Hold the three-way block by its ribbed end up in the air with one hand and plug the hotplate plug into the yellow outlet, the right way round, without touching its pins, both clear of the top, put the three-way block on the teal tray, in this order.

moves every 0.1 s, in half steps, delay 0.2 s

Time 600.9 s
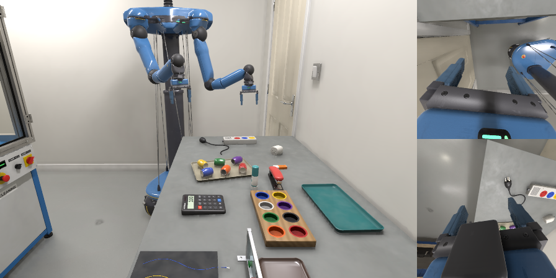C518 R460552581504600497592497539094e411518643 L571567647505600492403507523094e503535690

hold
B500499501
B502496504
B504491509
B506487513
B507483517
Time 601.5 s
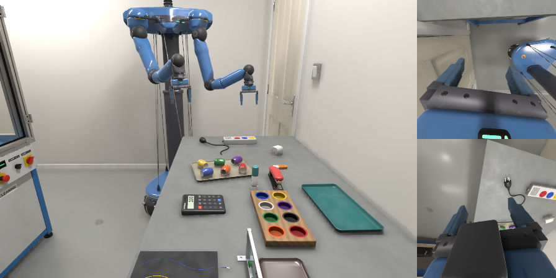C518 R460552580504600497591498540094e410518642 L570567649505600492402506521094e502535690

B509479521
B511475526
B513471530
B515468533
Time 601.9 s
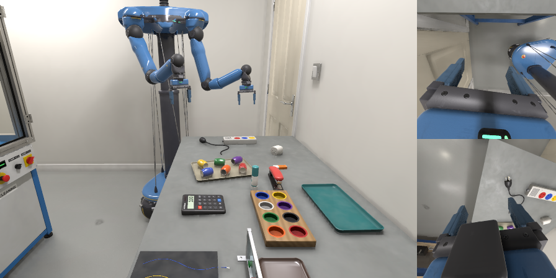C518 R460552577504600498589497546094e406518635 L566567652505600492401507515094e495535690

R499500499 B517464537
B519461541
B520457545
B522454547
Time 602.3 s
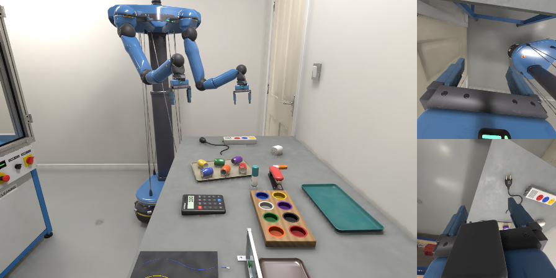C518 R461552572504600498582497557094e401518624 L557567660506600493400506502094e483535688

B523451550
B525449553
B526446556
B527444559
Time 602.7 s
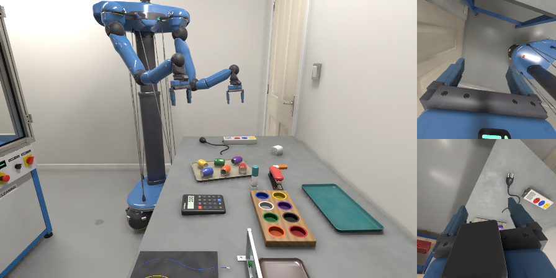C518 R463552566505600499574497567094e396518607 L545567666507600494401507488094e467534683

B528442561
B530440563
B531438565
B531437566
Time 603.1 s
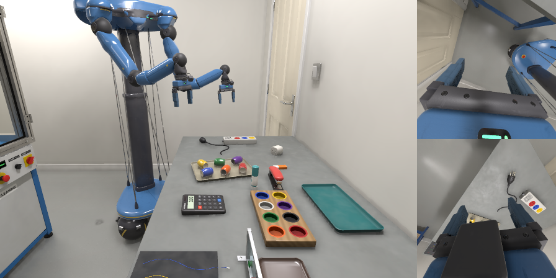C518 R467552557505600500558497582094e393518587 L527567673508600495406507468094e449534674

B532436566
B532435568
B533435569
B533434569
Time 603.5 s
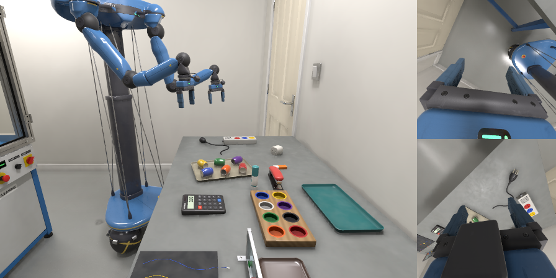C518 R473552551505600501542497591094e395518563 L510567675509600497413507451094e431534661

B533434569
B533434569
B533435569
B532435568
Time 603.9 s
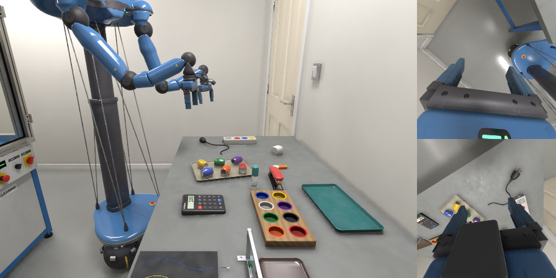C518 R481552544504600502519497598094e402518540 L488567673510600499427507432094e416535643

B531436567
B531437566
B531439564
B530440563
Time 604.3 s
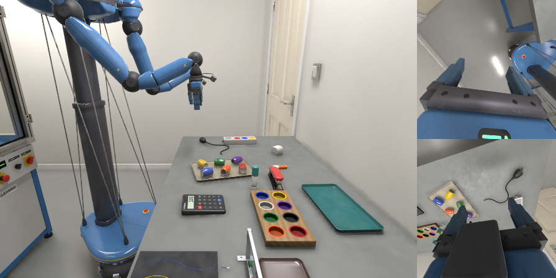C518 R489552540504600503501497600094e413518520 L472567669510600501441507420094e406535624

L502500501 B528442561
B527444558
B526446556
B525449554
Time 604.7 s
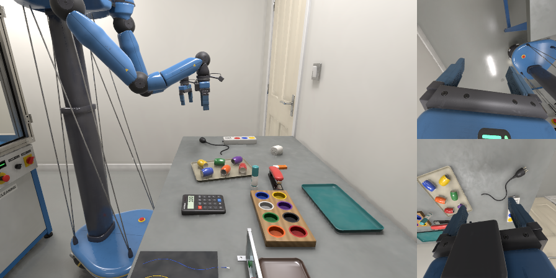C518 R497552538503600503482497598094e426518504 L457567661509600503457507410094e400535604

B523452550
B521454547
B520457544
B518461541
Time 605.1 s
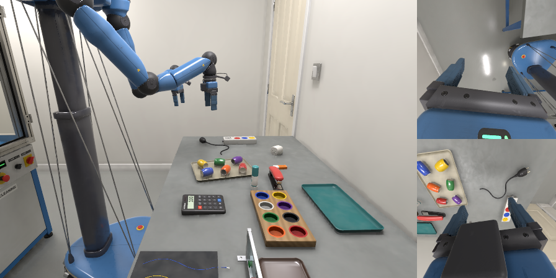C518 R505552537503600504467497594094e440518492 L445567652508600504472507404094e398535587

B517464537
B515467533
B513472529
B511476526
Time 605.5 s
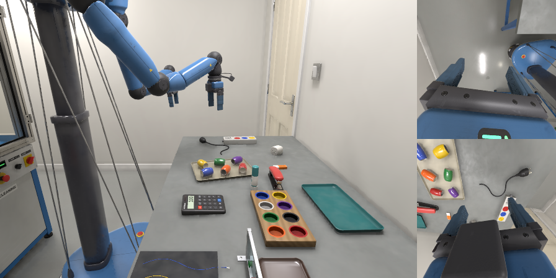C518 R510552537502600504456497590094e451518485 L438567645508600505483507402094e398535575

B509479522
B507483517
B505488512
B504492509
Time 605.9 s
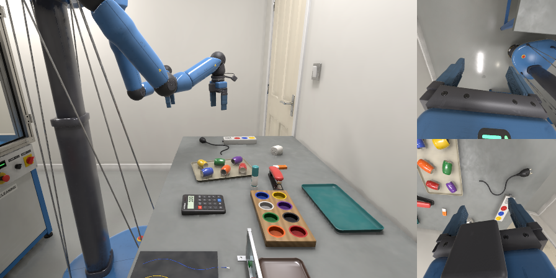C518 R513552538502600504450497586094e458518482 L433567640507600506490507401094e399535568

B502495505
hold
hold
R499498501500502500468 L500500500500500500496
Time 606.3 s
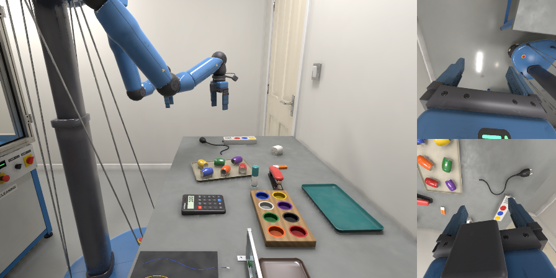C518 R514553538502600504449497586094e459518481 L433567639507600506491507401094e399535566

R497500503501508501500 L501498499
R496500504501518501500 L507496498500500497500
R495500509504536504500 L514496497
R493500516507552507500 L521494495500498494500
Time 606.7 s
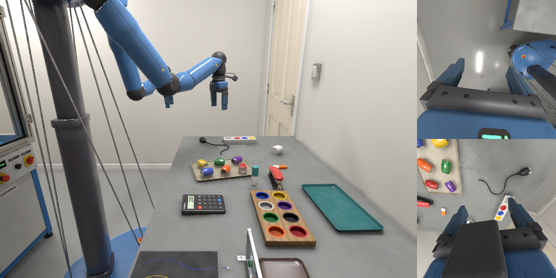C518 R513552539501600505458496591074e459518481 L433567639508599506492507401090e399534566

R491502521506564508500 L528492494500498492500
R488500524506572511500 L537490494500498489500
R488500524507576513500 L544488492498498487500
R489500523507576513500 L551486490498498484500
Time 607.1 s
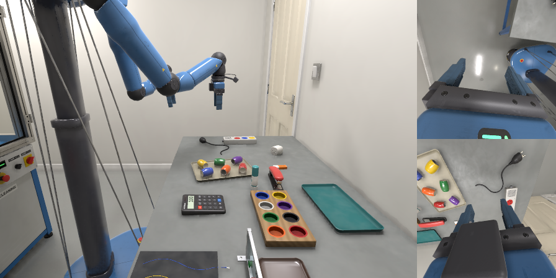C518 R511553544498599510508490599062e459517482 L441565638515599506494507400090e400534566

R489500523506576514500 L558484489500498483500
R489500523505576515500 L558482489500498483500
R488500524503574517500 L558482489500498483500
R486500523503574517500 L558484489500498483500
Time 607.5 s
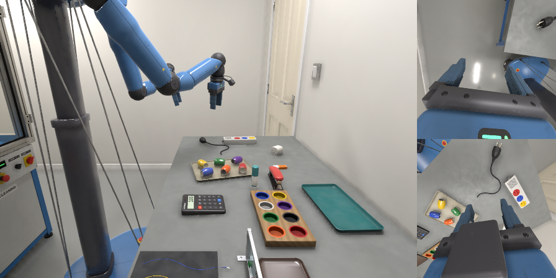C518 R509553549495599516563491577062e459517483 L453561635527596506496507400090e402534566

R488500521503576520500 L556484490498498484500
R489502523502576521500 L556482490498498484500
R489500523502574521500 L558482489500498483500
R488500521500574523500 L556484488500498483500
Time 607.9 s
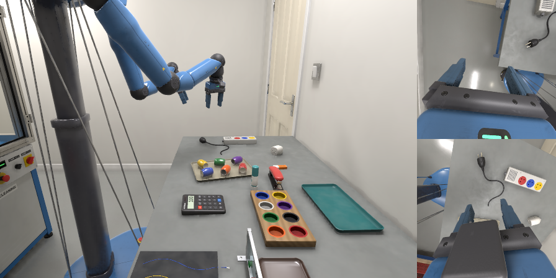C518 R506553554491597521593500537062e459516484 L464558634536593505498507400090e404534567

R488500521499572524500 L556482488500498483500
R489500523499572524500 L556482490500496483500
R489500523498572526500 L556482490500496483500
R489500523498572528500 L556482490500498483500
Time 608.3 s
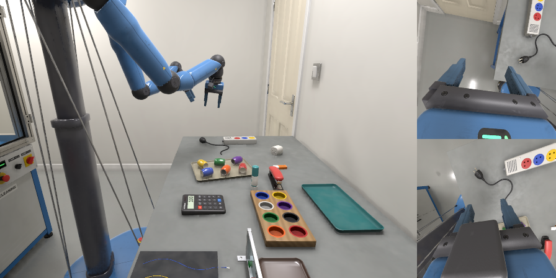C518 R504554559488596526597517482062e459516485 L477555631548588506501506400090e406533567

R488500521498572528500 L558482489500498483500
R488500521496572527500 L558482489498498484500
R488500521494572530500 L556482488498498484500
R489500523495570531500 L555480489500498483500
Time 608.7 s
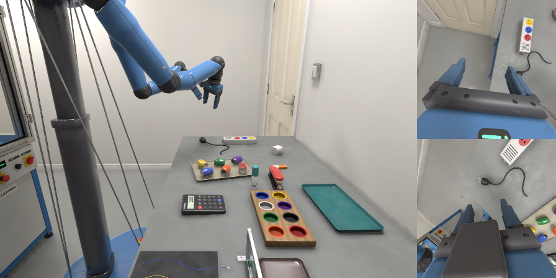C518 R501554564484593532568534435062e459515486 L490551629558581507504505400090e409532568

R489500523495570531500 L556480490500498483500
R488500521494570533500 L556482490500498483500
R489500523492568534500 L555482489500498483500
R488500521491568536500 L555482489500496483500
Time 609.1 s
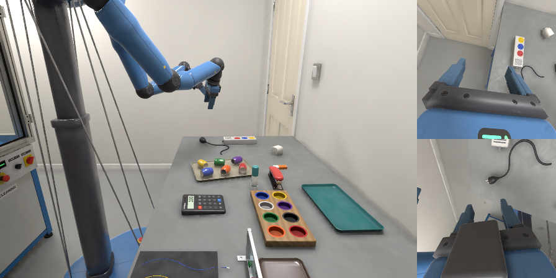C518 R499554569480591537515540410062e459514487 L503547627567574507506504400090e412532568

R488500521491568536500 L552482489500496483500
R488500521489568537500 L549482489498498484500
R489498523488566538500 L544484492498498487500
R491498521489564537500 L537486494500498489500
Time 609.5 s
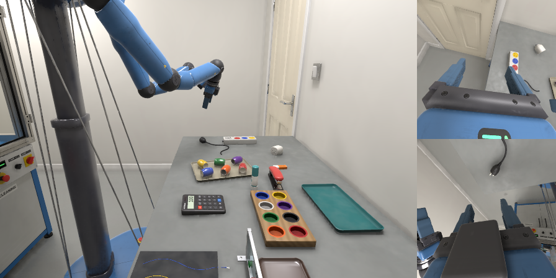C518 R496554574476588541458529414062e460513488 L514543624575565508509502400090e415531568

R490500519489560534500 L527490495500500492500
R490500516489552531500 L520492497500500494500
R493498510493536521500 L511494497501500496500
R496500507496520513500 L506496497
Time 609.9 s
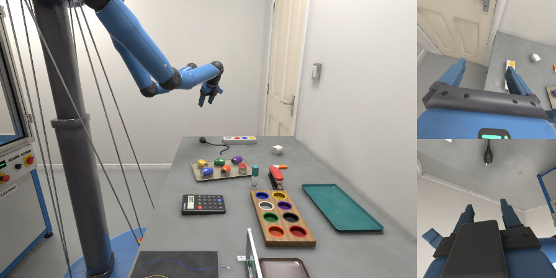C518 R494554578472585545420506441062e460512489 L521541624579560509510502400090e417530568

R497500503
hold
R501500499500500500500 L500500500
hold
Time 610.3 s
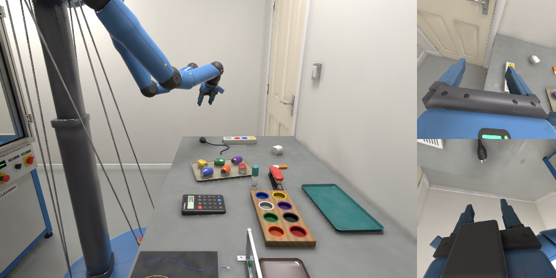C518 R493554579472584546414500448062e460512490 L522541623580559509510502400090e417530568

L500500500
R499504499e499508499 L500506500e500506500
R499516499e499518499 L500516500e500518500
R499528499e499530499 L500526500e500530500
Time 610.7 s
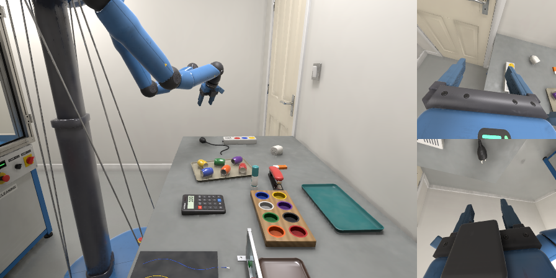C518 R494555579472584546414500448062e460513490 L522542623580559509510502400090e418531568

R500538500e500538500 L500536500e499538499
R500546500e499542499 L500546500e497542497
R500552500e499542499 L500552500e497542497
R500546500e500542500 L500546500e499542499
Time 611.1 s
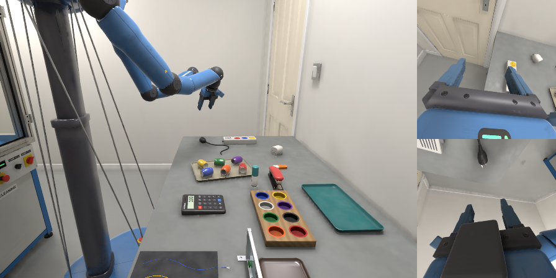C518 R494564579472584546414500448062e460520489 L522551623580560509510502400090e417538568

R500540500e500542500 L499540499e499542499
R500538500e500542500 L499538499e499542499
R500540500e500542500 L500540500e500542500
R500540500e500542500 L500540500e500542500
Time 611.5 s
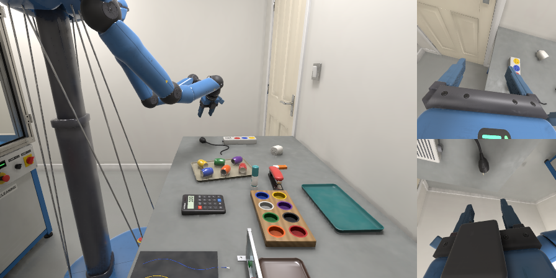C518 R494574579472584546414500448062e460530490 L522561623580559509510502400090e417548568

R500540500e499542499 L500540500e500542500
R500540500e499542499 L499540501e499542499
R500542500e499542499 L499544501e499542499
R500540500e499542499 L500542500e499542499
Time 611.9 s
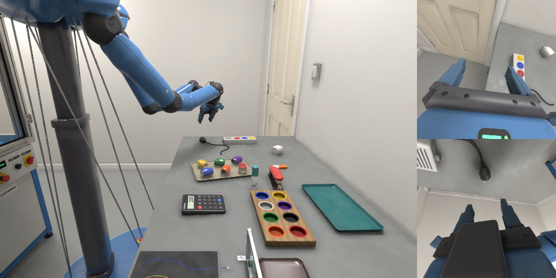C518 R494582579472584546414500448062e460539490 L522569623580559509510502400090e417557568

R500540500e499542499 L500538500e500542500
R500540500e499542499 L500538500e500542500
R499542499e499542499 L500542500e499542499
R499540499e499542499 L499540499e499542499
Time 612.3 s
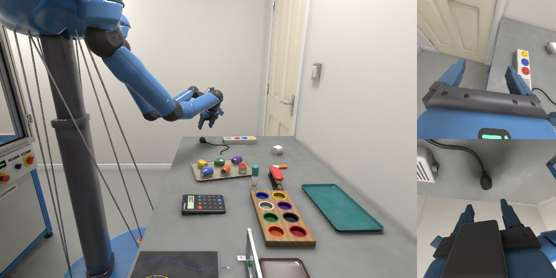C518 R494593579472584546414500448062e460548490 L522579623580559509510502400090e417566568

R500532500e500542500 L499532499e500540500
R500520500e500534500 L500520500e501534501
R500508500 L500508500
hold
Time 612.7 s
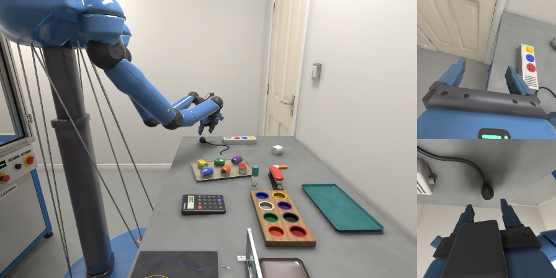C518 R494599579472584547414500448062e460557490 L522585623580559509510502400090e417575568

hold
hold
hold
R499510496
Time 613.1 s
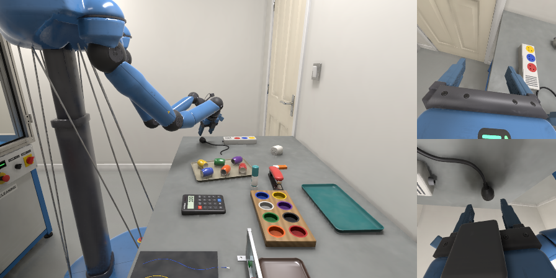C518 R494599579472584546414500448062e460557490 L522585623580559509510502400090e418575568

R498518493
R498528490500498500500
R497536492
R494536503
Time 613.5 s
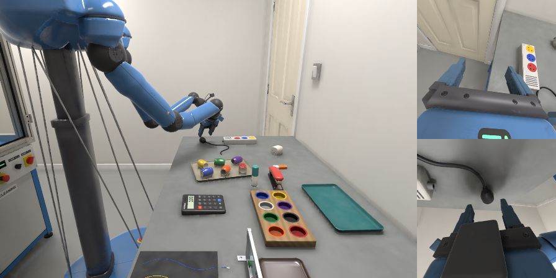C518 R493603577471584546415500448062e459558489 L522586623580559509510502400090e417575568

R492532511
R490526516
R492524514 L500500500
R493518510
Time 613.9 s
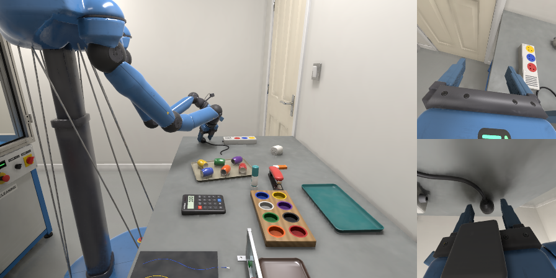C518 R492610579471584546415500447062e459558489 L522586623580559509510502400090e417575568

R496510504
R499504501
hold
hold
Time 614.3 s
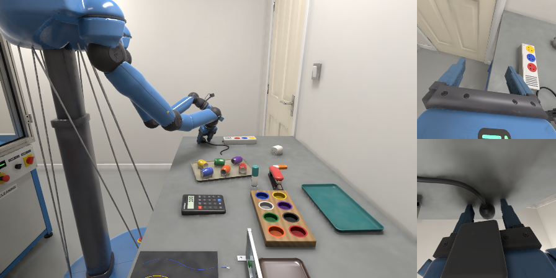C518 R491613581471584546415500447062e459557491 L522586623580559509510502400090e418575568

R499500499500500500460
R499500499500500500460
R500500500500500500460
hold
R500500500500500500460
R500500500500500500460
R500498500500500500490
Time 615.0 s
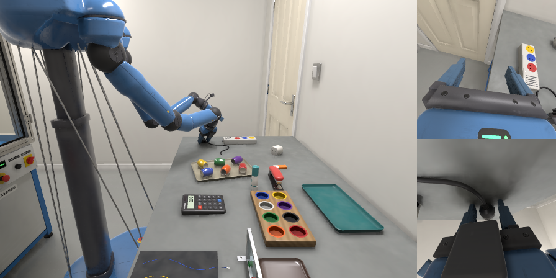C518 R491613581471584546415500447035e459557491 L522586623580559509510502400090e418575568

R499498499500500500490
R499500499500500500490
R500500500
hold
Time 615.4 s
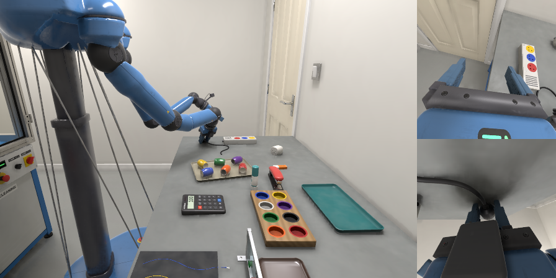C518 R491613581471584546415500447034e459557490 L522586623580559509510502400090e418575568

hold
hold
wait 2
R499490499
R499478499
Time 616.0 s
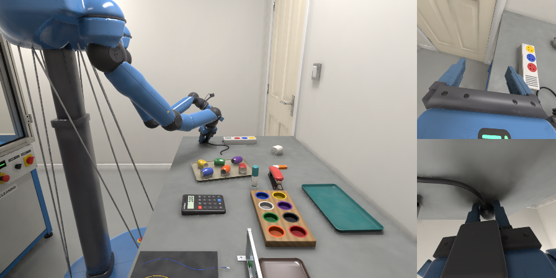C518 R491613581471584546415500447034e459557491 L522586623580559509510502400090e418575568

R500456500
R500438500
R504426493500498497500
R511422486500494494500
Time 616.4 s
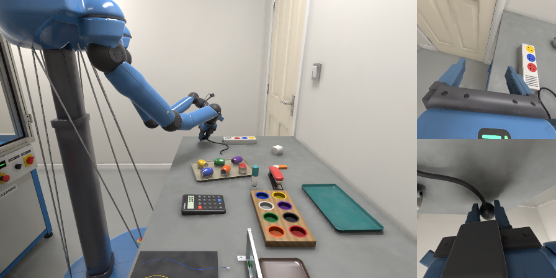C518 R491604581472584546415500448034e458557490 L522586623580559509510502400090e418575568

R526430467500488486500
R543442447498482476500
R557454430497478469500
R566458419496476466500
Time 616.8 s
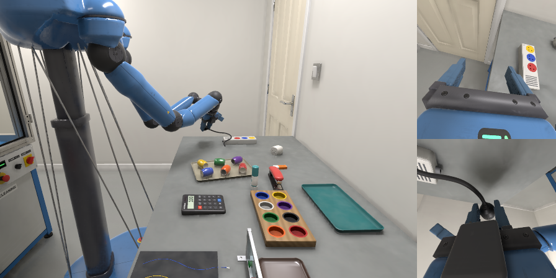C518 R498587572479588543422512439034e460558488 L522586623580559509510502400090e418575568

R570460415496474463500
R569462417495474462500
R569462417495474462500
R570460415495472462500 L500500497
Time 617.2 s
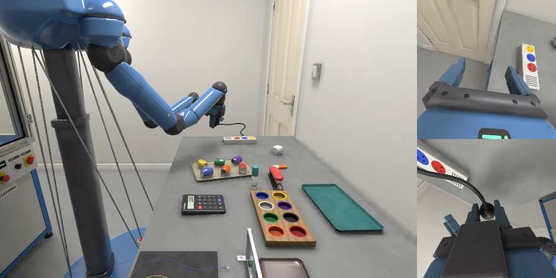C518 R511580556494592539438527427034e463560482 L522586623580559509510502400090e418575568

R570458415495472462500 L501502490500500497500
R570458418496474460500 L505506477
R570458418496474460500 L512510456500500494500
R570458418495474462500 L517516433500502492500
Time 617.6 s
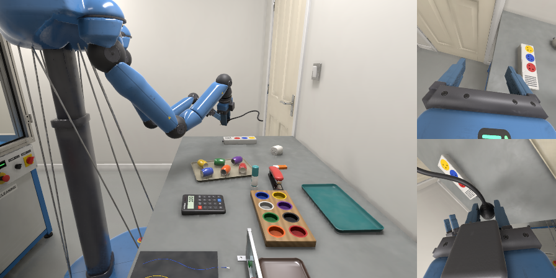C518 R529570535516591538468541415034e466562475 L523587620581558509510502400090e417576567

R569456417496474463500 L522522416500502492500
R568456418498474462500 L525524405498502490500
R569456419498474462500 L525524402500504489500
R568456421495474462500 L523526403500504489500
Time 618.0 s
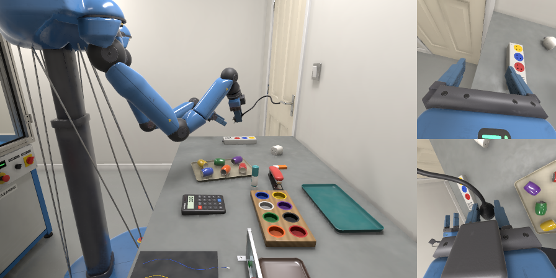C518 R544560517533585541498544410034e470563467 L528592601585552507508501400090e412579558

R568456421495474462500 L521522412500504489500
R568454421498474462500 L518518426500502492500
R566452419498474462500 L512512450500502494500
R564454422496476463500 L508508472
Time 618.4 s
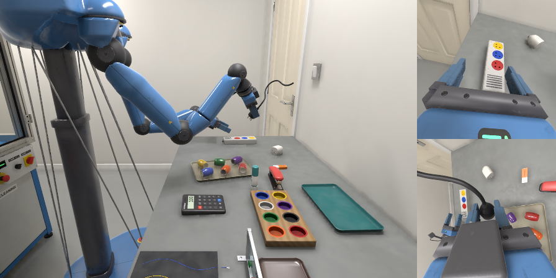C518 R558551502546576546525539411034e475562457 L532596584588547506506500400090e407581551

R558458431496478466500 L504504487
R551464441498480470500 L500500497499500499500
R535474458498486479500
R519486474498492487500
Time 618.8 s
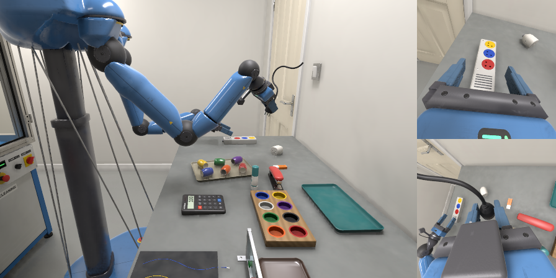C518 R572542485555563555550527418034e480559448 L533597580589545505506500400090e407581550

R508492489
R501496499
hold
hold
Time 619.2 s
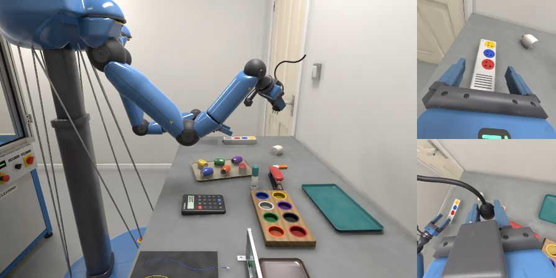C518 R574540483556561556553525419034e482558445 L533597581589545505506500400090e406581550

R500500500501500499500
L501500499
L504508499
L508520500
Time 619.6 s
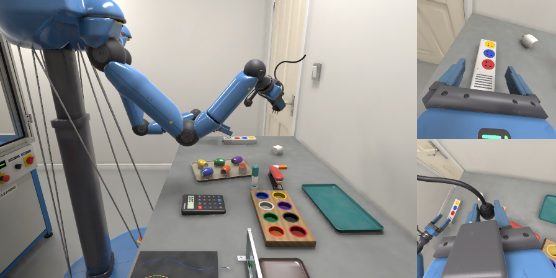C518 R574541483557561556554525419034e481559445 L534597580589545505506500400090e407581550

L518534501500502500500
L530546501
L535546501
L534540502
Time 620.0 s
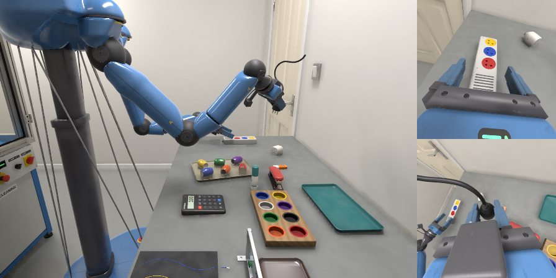C518 R574541483557561556553525419034e481559445 L538604581589545504505500400090e410580551

L530526501
R497498500 L524514501
L516506501
L508502500
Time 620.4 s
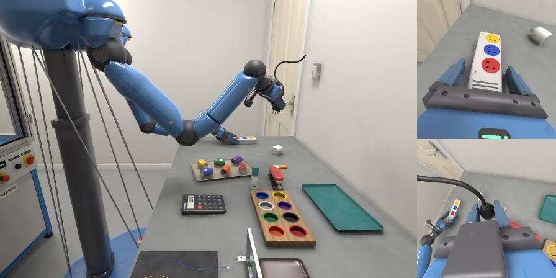C518 R574541483556561556553525419034e481559445 L545611581589545504505500400090e417578553

hold
hold
L500500500500500500460
L500500500500500500460
L500500500500500500460
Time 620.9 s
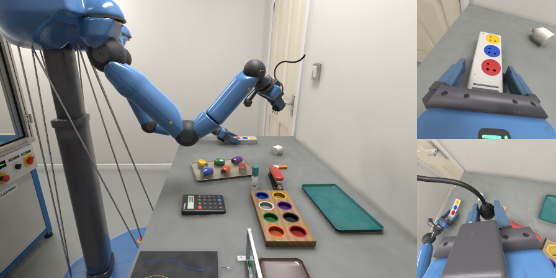C518 R573541483556561556553525419034e481559445 L546611581589545504505500400090e418578554

hold
L500500500500500500460
L500500500500500500460
L500500500500500500490
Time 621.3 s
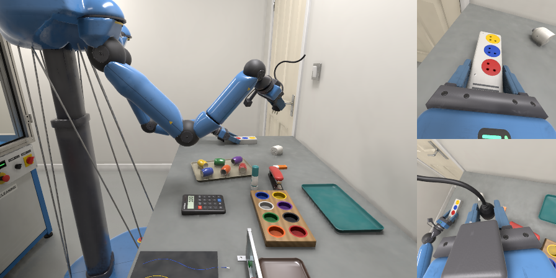C518 R573541483556561556553525419034e481559445 L546611581589546504505500400066e418578554

L500500500500500500490
L500500500500500500490
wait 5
R499502507500498500500 L500492500
R498506517499494499500 L500478500
R495514531497490497500 L501456499
R492520548496484496500 L503440497499502499500
R490526562494478494500 L507428490497508500500
